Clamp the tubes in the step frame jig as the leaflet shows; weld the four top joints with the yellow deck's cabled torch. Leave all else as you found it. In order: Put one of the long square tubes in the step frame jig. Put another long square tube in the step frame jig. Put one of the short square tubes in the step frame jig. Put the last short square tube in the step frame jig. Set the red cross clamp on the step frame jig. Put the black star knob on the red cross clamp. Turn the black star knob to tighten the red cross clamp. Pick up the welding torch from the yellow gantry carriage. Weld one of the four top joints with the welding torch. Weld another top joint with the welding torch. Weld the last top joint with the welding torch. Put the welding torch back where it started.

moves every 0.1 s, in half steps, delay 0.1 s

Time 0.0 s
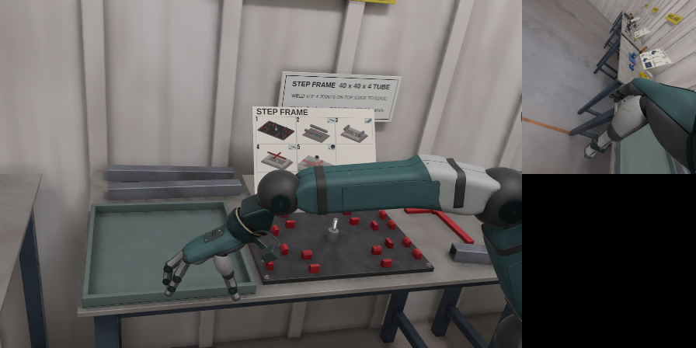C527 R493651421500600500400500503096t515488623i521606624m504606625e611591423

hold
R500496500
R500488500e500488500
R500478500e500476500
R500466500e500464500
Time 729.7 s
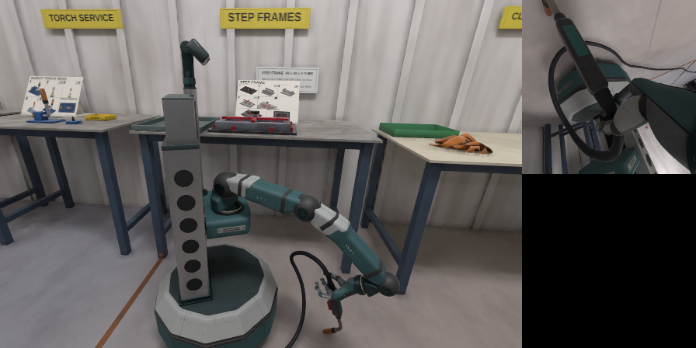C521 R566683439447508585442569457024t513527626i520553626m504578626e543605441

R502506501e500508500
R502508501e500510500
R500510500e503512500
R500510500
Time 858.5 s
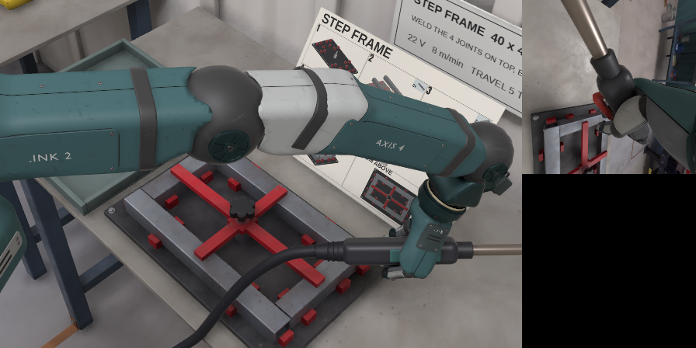C547 R554706399466579552481548414002t513527625i518548620m505540601e494616375

hold
Ri501498500
Ri501497499
Ri501497498
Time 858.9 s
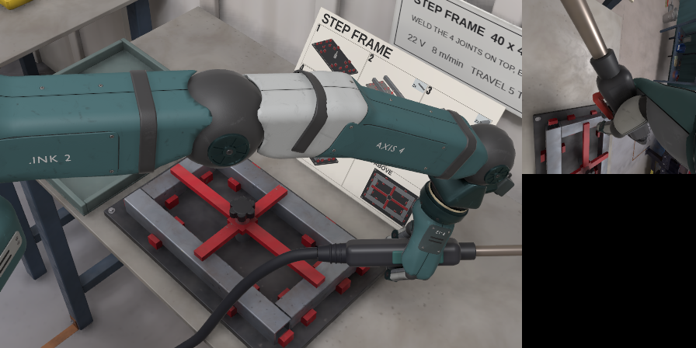C547 R554706399466579552481548414002t513527625i518547621m505540601e494616375

hold
hold
hold
hold
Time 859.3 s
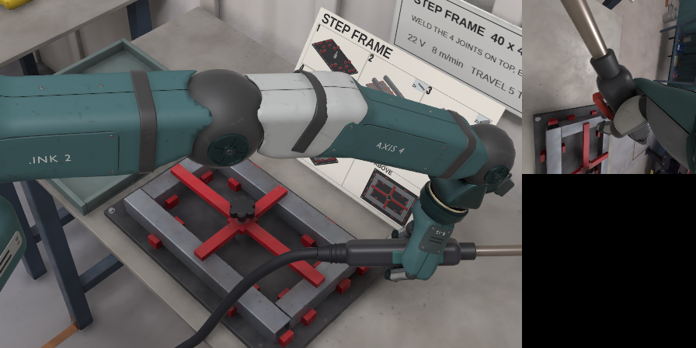C547 R554706399466579552481548414001t513527625i519546619m505540601e494616375

hold
hold
hold
R492492496
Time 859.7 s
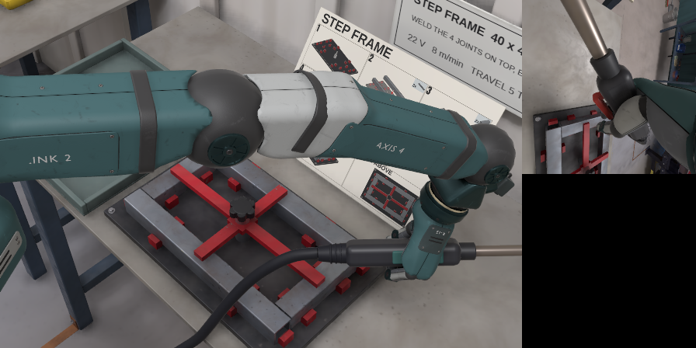C547 R554706399466579552481548414001t513527625i519546619m505540601e494616375

R492504496e504480500
R490522496e504494500
R492536496e502532500
R498548498e500562500
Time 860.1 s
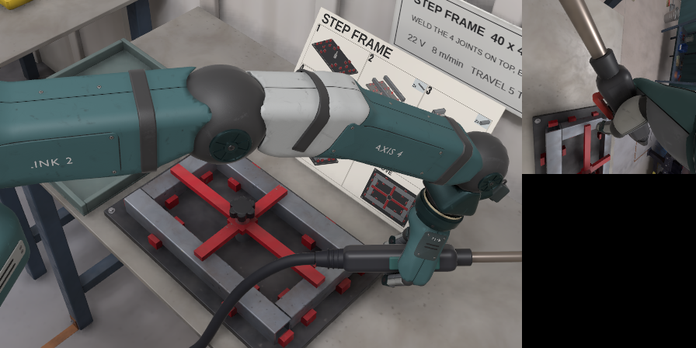C547 R553712398467579552481548415001t514527625i519546619m505540600e494618375

R500552500e498564500
R498552500e498562500
R496544500e500550500
R498530498e502530500
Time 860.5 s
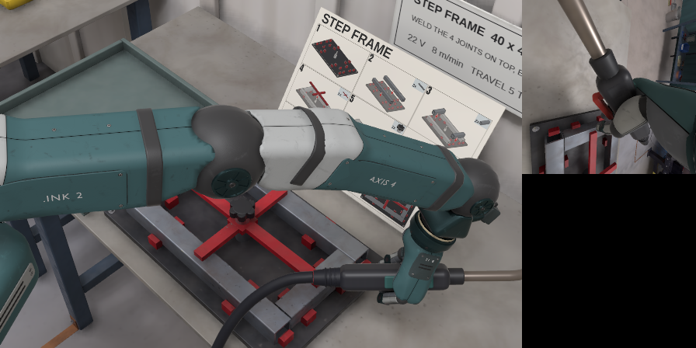C547 R553724398466579552481548414001t514527625i519546619m505540600e494630375

hold
R500496498
hold
hold
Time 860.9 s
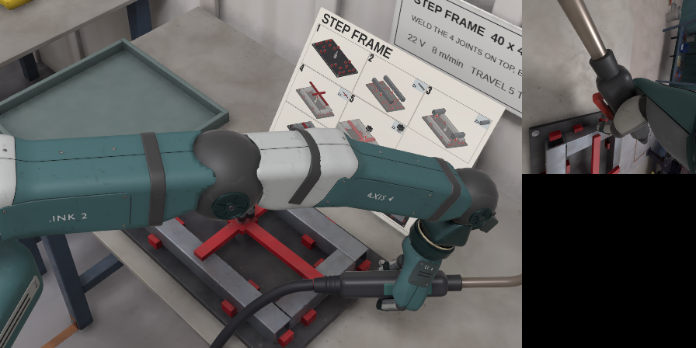C547 R554726399465578551481548414001t513527625i519546619m505540600e493637375

hold
hold
hold
hold
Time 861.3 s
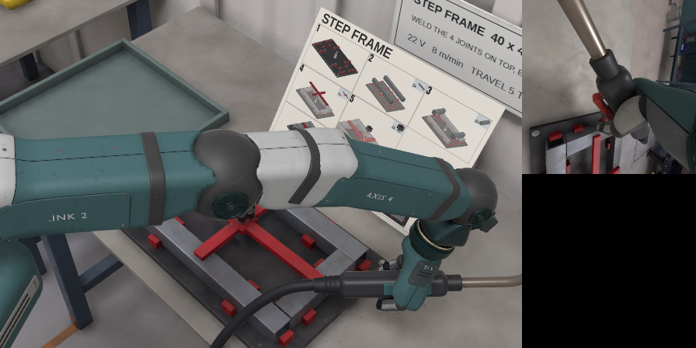C547 R554726399465578551481548414001t513527625i519546619m505540600e493637375

hold
hold
hold
hold
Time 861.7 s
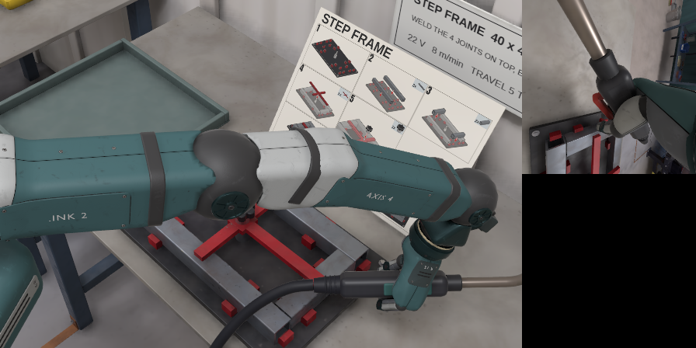C547 R554726399465578551481548414001t513527625i519546619m505540600e493637375

hold
hold
hold
hold
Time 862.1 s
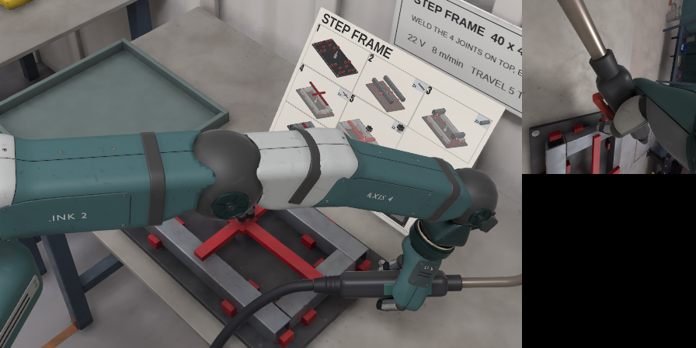C547 R554726399465578551481548414001t513527625i519546619m505540600e493637375

hold
hold
hold
hold
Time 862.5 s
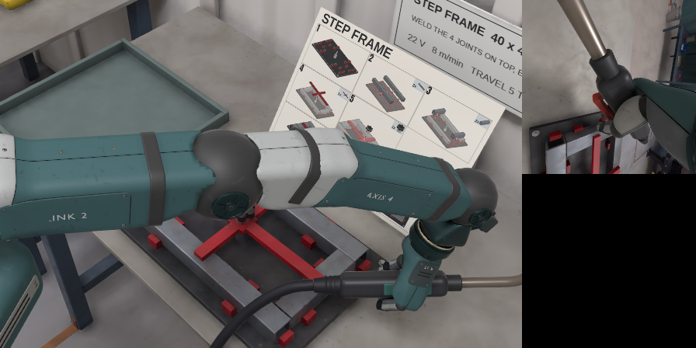C547 R554726399465578551481548414001t513527625i519546619m505540600e493637375

Ri499504503
Ri498513505
Ri498514505
Ri498515504
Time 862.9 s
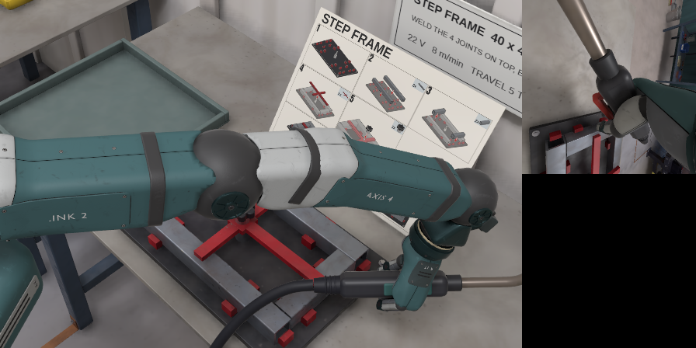C547 R554726399465578551481548414007t514527625i517557624m505540601e493637375

Ri499511503
Ri499505502
Ri501496500
hold
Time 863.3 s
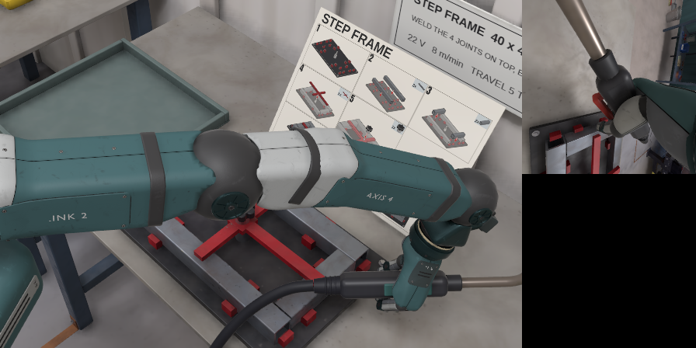C547 R554726399465578551481548414011t514527625i516565627m505540601e493637375

hold
Rt502512500i500499500
Ri500501500
hold
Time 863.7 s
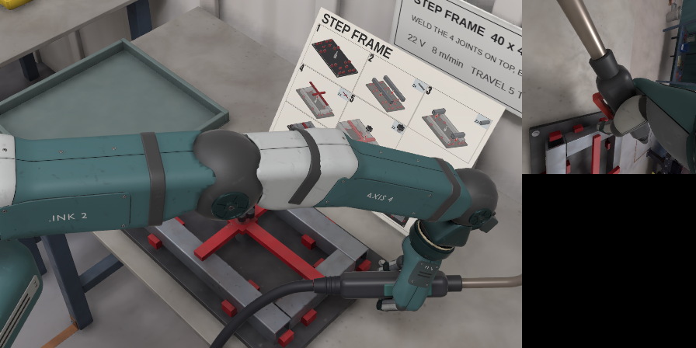C547 R554726399465578551481548414010t513528626i517563626m505541601e493637375

Rt504511499
hold
hold
hold
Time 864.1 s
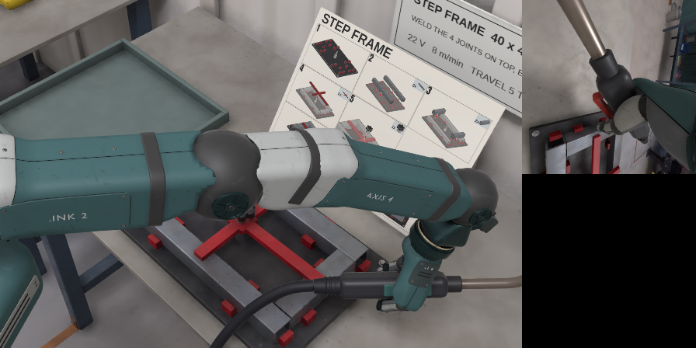C547 R554726399465578551481548414010t513528626i517563626m505542601e494637375

hold
hold
R484498494
R476508490
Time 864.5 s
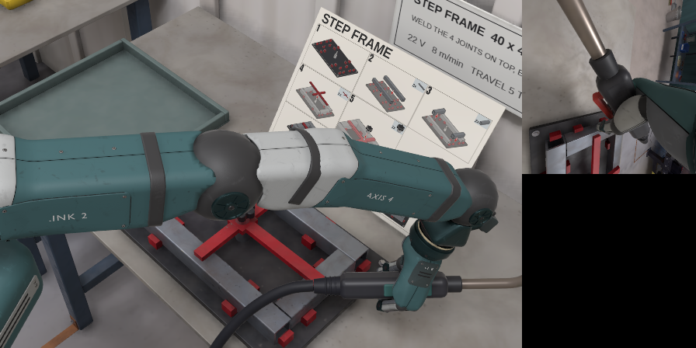C547 R553727399465578551481548414010t513528626i517563626m505542601e494635375

R474512488
R474514490
R476514492
R476514492
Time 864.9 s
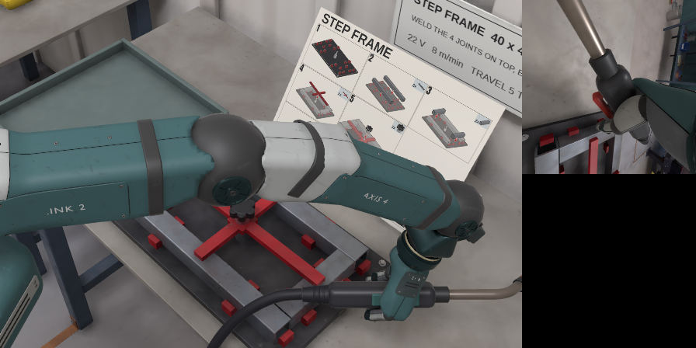C547 R548731396465578552481548414010t514528626i517563626m505542601e494630375

R478514490
R478514490
R478514492
R480512494
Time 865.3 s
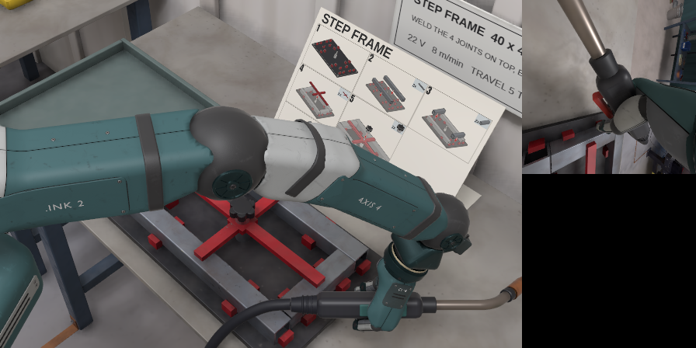C547 R544736395465578552481548414010t514528626i517563626m505542601e494627374

R486504496
hold
R498494498
R498494498498502506500
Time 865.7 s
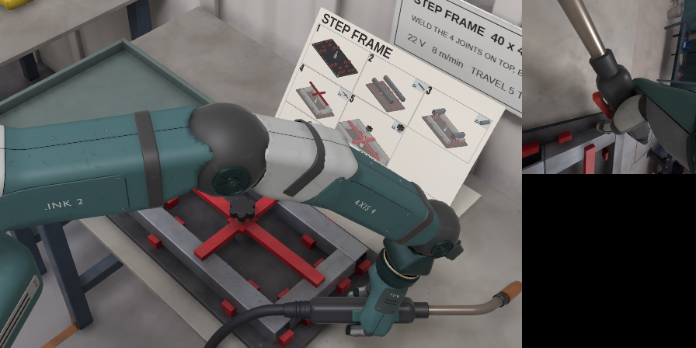C547 R543737395465578552481548414010t514528626i517563626m505542601e494627374

hold
hold
hold
hold
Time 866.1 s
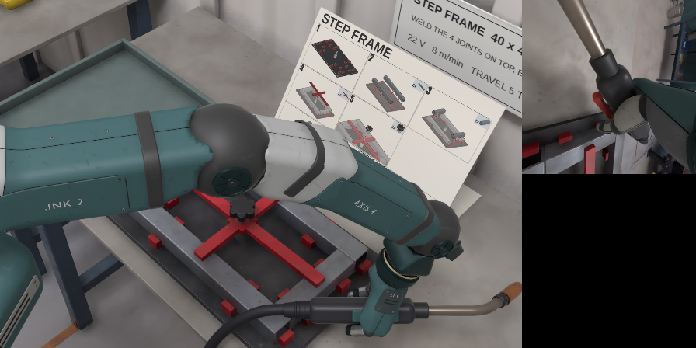C547 R543737394465578552480548414010t514528626i517563626m505542601e494627374

hold
hold
hold
R498494498500502504500
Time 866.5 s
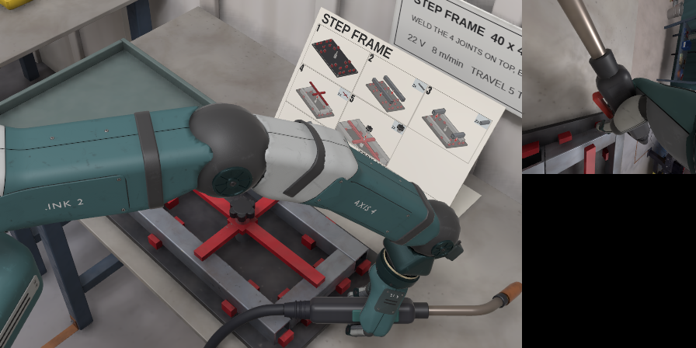C547 R543737395466578552480548414010t514528626i517563626m505542601e494627374

R498498498500502502500
R496502498500502500500
R496506500502502496500
R496508500502502492500
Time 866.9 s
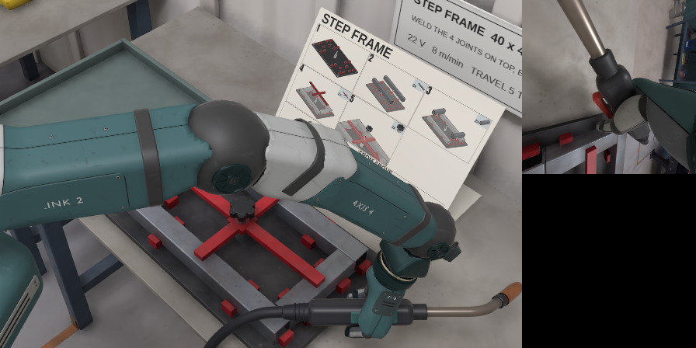C547 R542739395470579553483550415010t514528626i517563626m505542601e494625374

R496510500504502490500
R494512500504500490500
R496510500504500490500
R496510502504502490500
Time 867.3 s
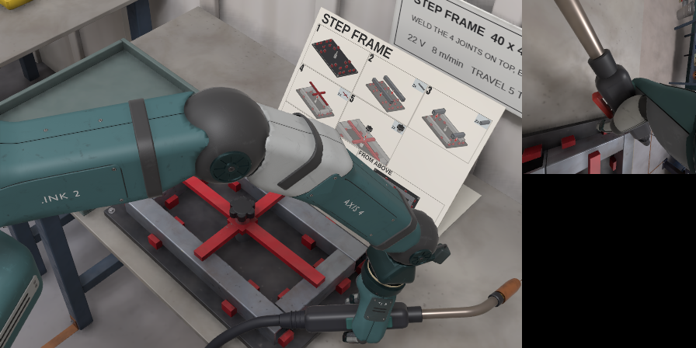C547 R542743394477580555489554416009t514529626i517563626m505541601e494621374

R498508502502504492500
R498504502502502494500
R500502502
R500498502500502500500
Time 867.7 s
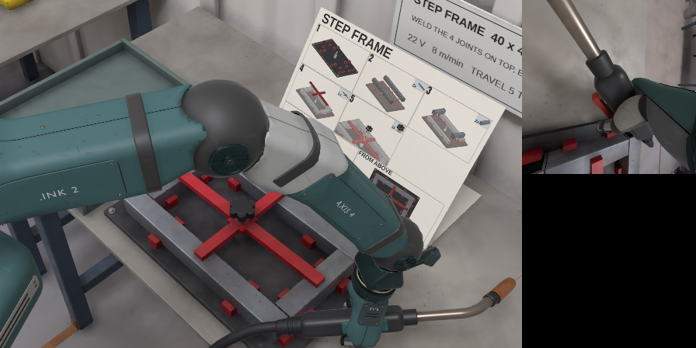C547 R542745395481581556491555417008t514529626i517563626m505540599e494619374

hold
hold
hold
hold
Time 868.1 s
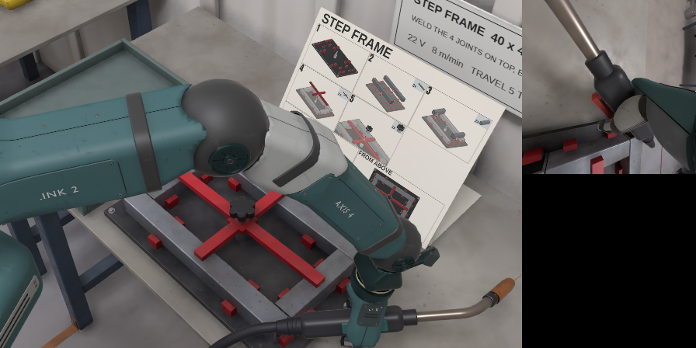C547 R542745395481581556491555417008t514529626i517563626m505540599e494619375

hold
hold
hold
hold
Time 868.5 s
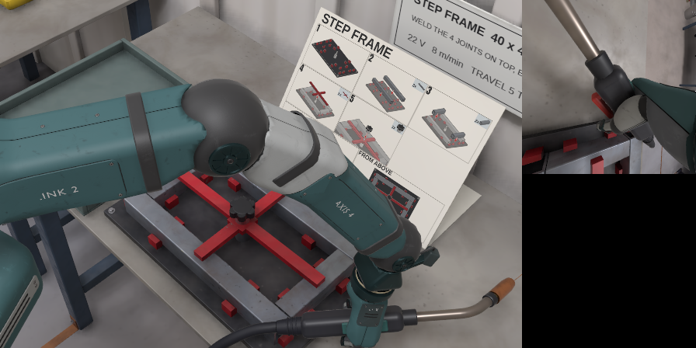C547 R542745395481581556491555417008t514529626i517563626m505540599e494619375

hold
R500496500500502500500
hold
R500494502502502498500
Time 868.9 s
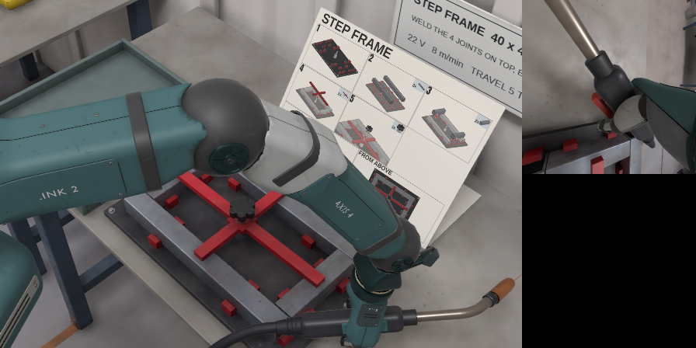C547 R542745395482581556492556417008t514529626i517563626m505540599e494619374

R500494502502502496500
R498492502502502494500
R500492502502504492500
R500492504502504492500
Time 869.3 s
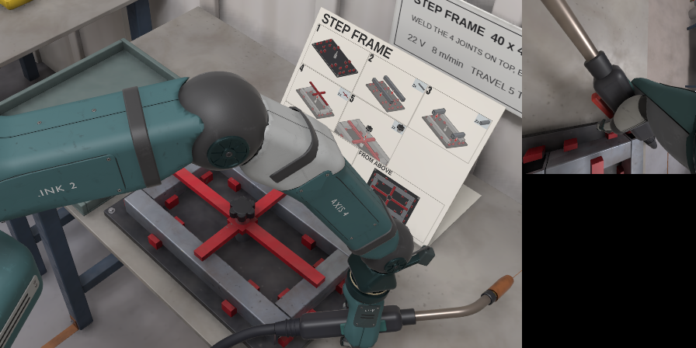C547 R542745395487581557495557418007t514529626i517563626m505539598e493615374

R498494504504502490500
R498494504504502490500
R498494502504502490500
R500494502504502490500i500499500
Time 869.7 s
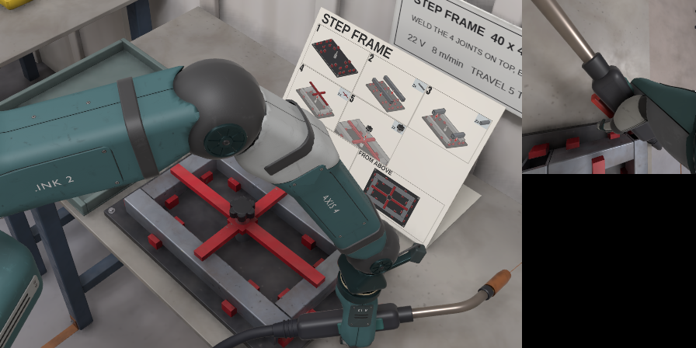C547 R542744395494580559499559419006t514530626i517563626m505538596e493612375

R500492502504502490500
R500494502504502494500t503510499
R500494502502502496500
R502496500502502498500
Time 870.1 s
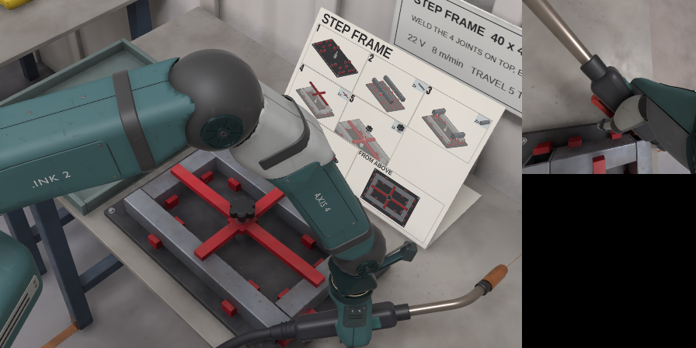C547 R541744396499580560503560420005t514530627i517563626m506537595e492610375

R502494500502502498500
hold
hold
hold
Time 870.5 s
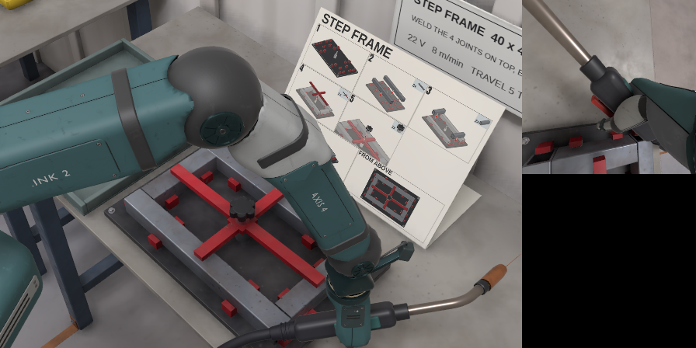C547 R542744396501579561504561421005t514530627i517563626m506537595e492609375

hold
hold
hold
hold
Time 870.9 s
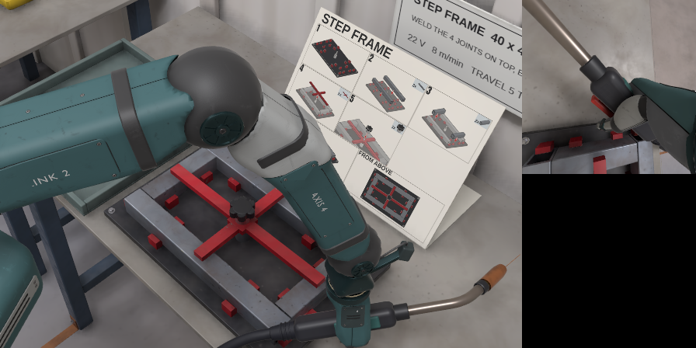C547 R542744396501579561504561421005t514530627i517563626m506537595e492609375

hold
hold
hold
R500492500500502506500
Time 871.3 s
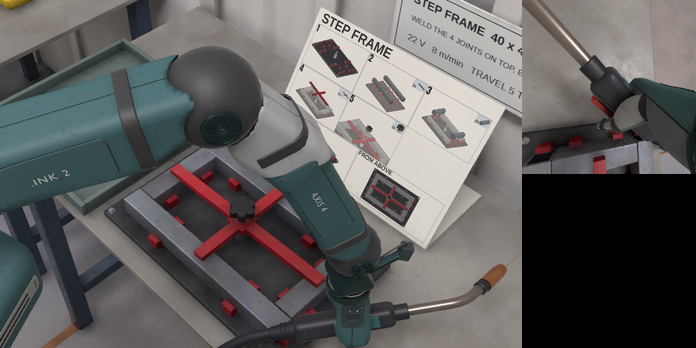C547 R542744396501579561504561421005t514530627i517563626m506537595e492609375

R500488500498502510500
R500482498498502514500
R500476498496502518500
R500470498496504522500
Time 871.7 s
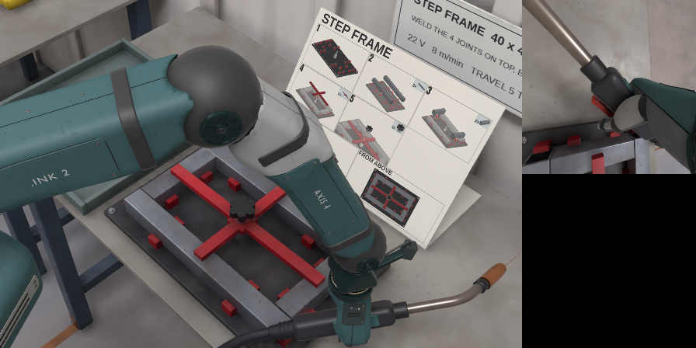C547 R541742395496580559500559420005t513530627i517563626m505538596e492609375

R498468500494504526500
R496468500494504528500
R492468502492504530500t504509499
R490468502492504532500i500501500
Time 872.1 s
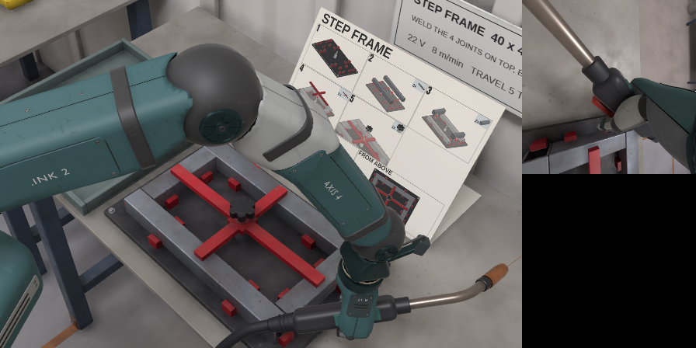C547 R540737395488581557490556418006t513530627i517563626m505539598e492609375

R488468504492504532500
R486466504492504532500
R486462502490504532500
R486462500490504534500
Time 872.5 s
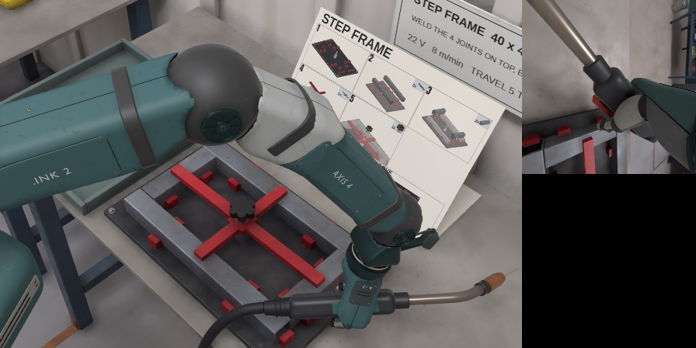C547 R536732396477582553479548415007t514530627i517564626m505540599e492609376

R486464500490504534500
R488468500490504532500
R488470500492502532500
R488474498492500528500
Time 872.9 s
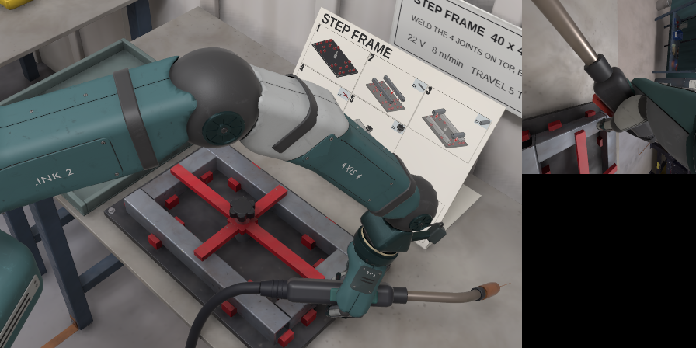C547 R534728397468581549471541413007t514530627i517564626m505540599e492612377

R492478496494500524500
hold
hold
hold
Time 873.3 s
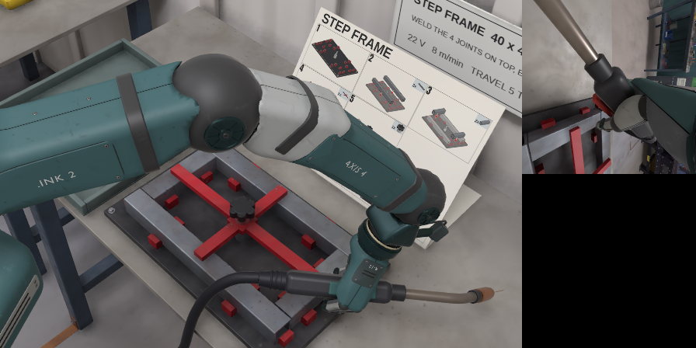C547 R533726397465581548469538413007t515530627i517564626m505540599e492614378

hold
R496486494
R498474494e502484496
R498456494e502468496
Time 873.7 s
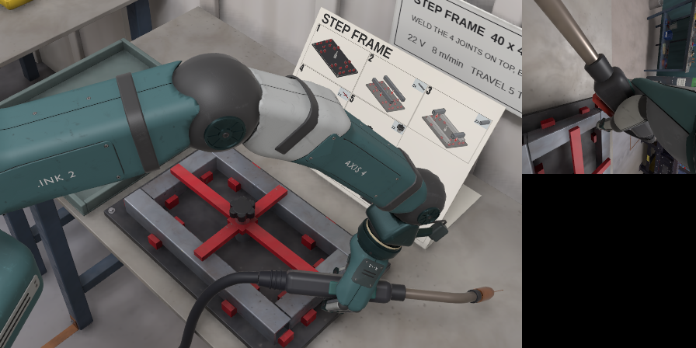C547 R533724397465581548469539413007t515530627i517564627m505540600e492612378

R500442494e502456496
R498436494e502454496
R498432494e500452496
R498434494e502454496
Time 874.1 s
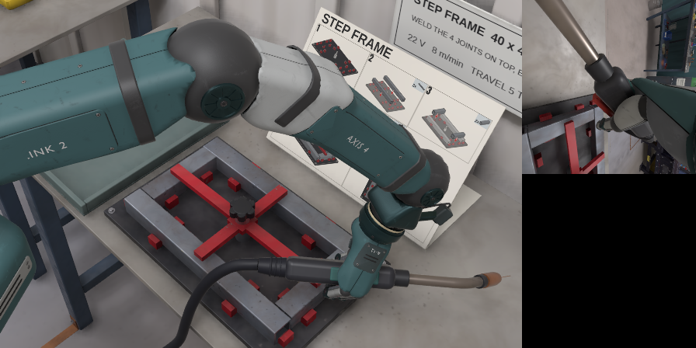C547 R533714397466581548469539413007t515530627i517564627m505540600e492600378

R500442494e502462496
R500456494e504474498
R500474494
hold
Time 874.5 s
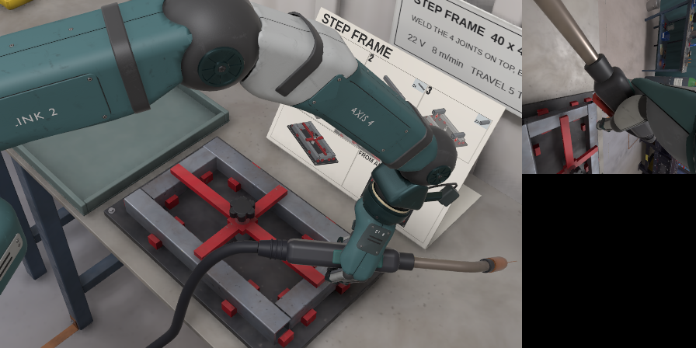C547 R533706397465581548469538413007t515530627i517564627m505540600e492593378

hold
hold
hold
hold
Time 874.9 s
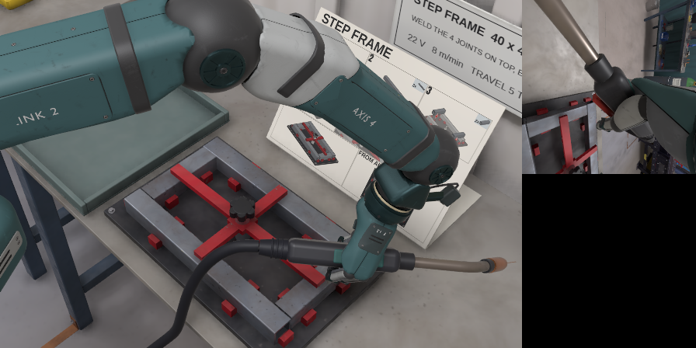C547 R533706397464580548469538413007t515530627i517564627m505540600e492594378

hold
hold
hold
hold
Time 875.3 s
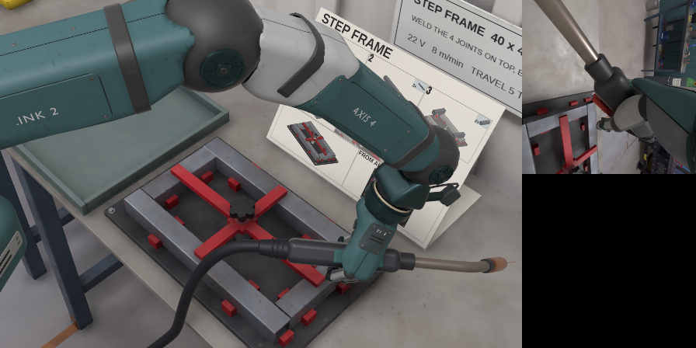C547 R533706397464580548469538413007t515530627i517564627m505540600e492594378

hold
hold
hold
hold
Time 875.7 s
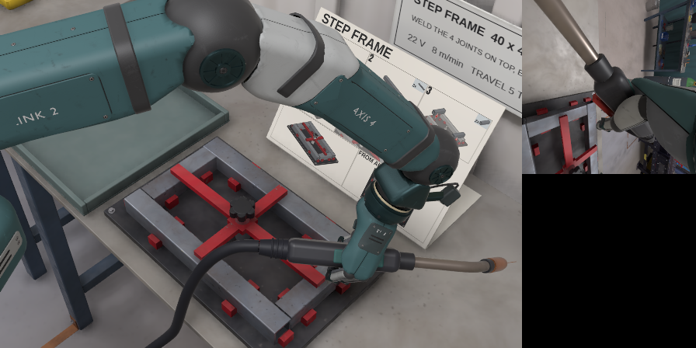C547 R533706397464580548469538413007t515530627i517564627m505540600e492594378

hold
hold
R486486500496500516500
R474482508494500522500
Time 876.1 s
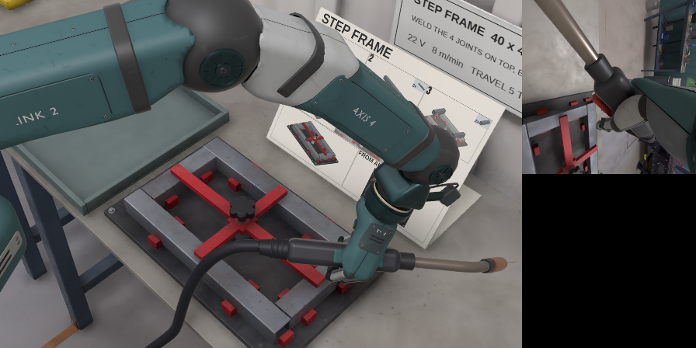C547 R532706398464580547469537413007t515530627i517564627m505540600e492594378

R458478518490498528500
R448474524488496532500
R440472526486494534500
R438472526484494534500
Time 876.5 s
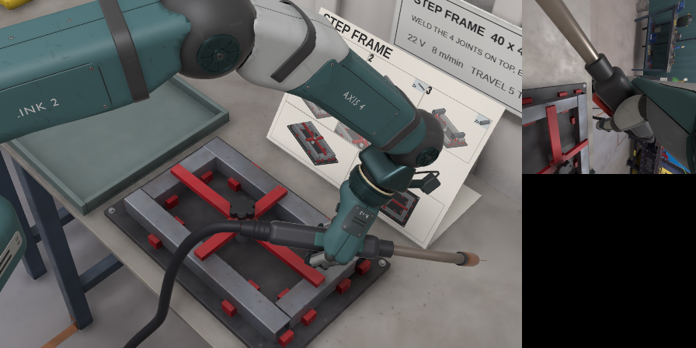C547 R522703403453579540467527409007t515530627i517564627m505540600e490594384

R438474524482494534500
R440476524482494534500
R442478522482492534500
R446482522484492532500
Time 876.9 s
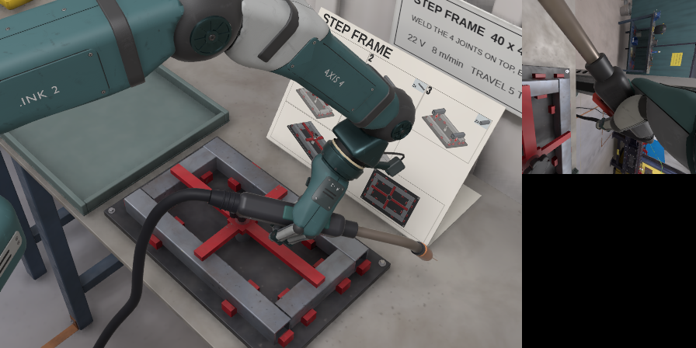C547 R507700411439575527470509405007t516530627i517564627m505540600e487596392

R448486520484492530500
R448490518482492528500
R448492518482492528500
R450494516484492526500
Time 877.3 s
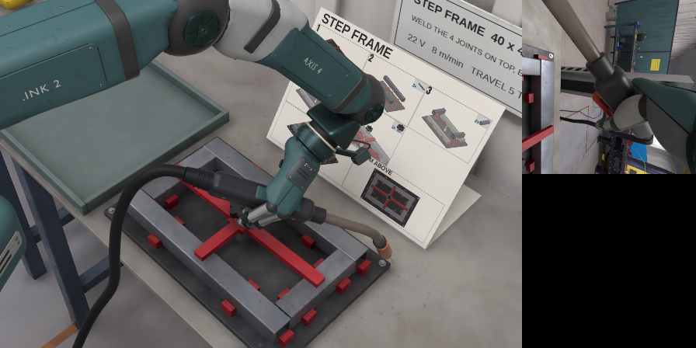C547 R497700415431571515475497403007t516530627i517564627m505540600e483600400

R460494512486492524500
R472492506490496520500
R488490498494498516500
R498490492
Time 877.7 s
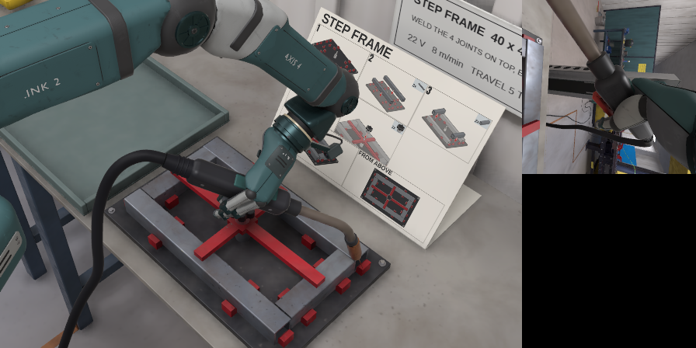C547 R490700419427568507480488403007t517530627i517564627m505540600e480604404

hold
hold
hold
hold
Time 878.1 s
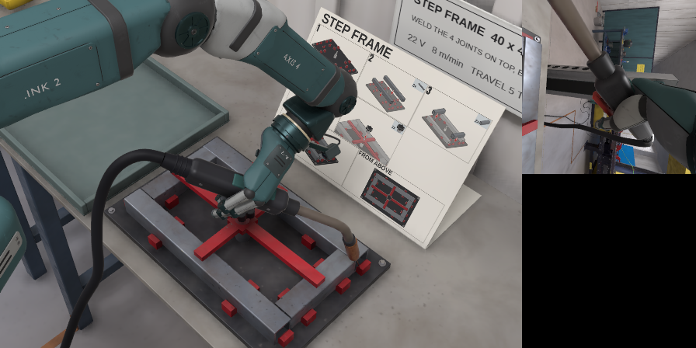C547 R490700418426567507481488403007t517530627i517564627m505540600e480604404

hold
hold
hold
hold
